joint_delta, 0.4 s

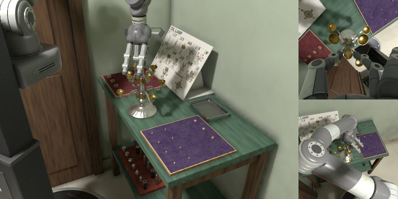R joints -24 57 -73 120 47 70 64, 441 -255 246, 0 -2 -100, -98 -19 0, 31, tips 0 -28 176, 30 124 158, 0 26 178, -30 123 158. Torso joints 913. Base. Camera -516 -772 712, 77 38 -51, 44 -90 -1

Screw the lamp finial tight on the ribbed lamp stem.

R499500500500500499500490t500505500i500500500m500495500r500501499 B500500500
